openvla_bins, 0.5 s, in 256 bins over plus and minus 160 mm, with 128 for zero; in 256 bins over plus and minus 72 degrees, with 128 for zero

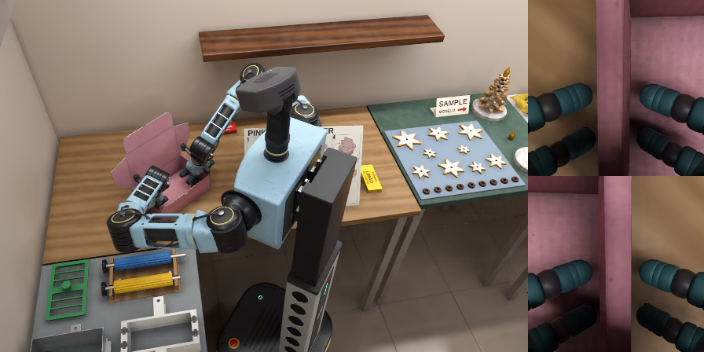R -264 -8 1822, -22 39 89, 66 -61 43, 28, tips 19 -22 109, 19 22 109, -19 23 109, -19 -22 109. L -423 121 1695, -35 52 78, 66 -46 60, 28, tips 19 22 109, 19 -22 109, -19 -22 109, -19 23 110. Base. Camera 1351, 3 -68 -73

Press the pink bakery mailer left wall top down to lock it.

127 131 132 130 127 129 65 128 128 128 128 128 128 128 128 128 128 128 128 127 133 134 131 126 130 64 128 128 128 128 128 128 128 128 128 128 128 128 128 128 128
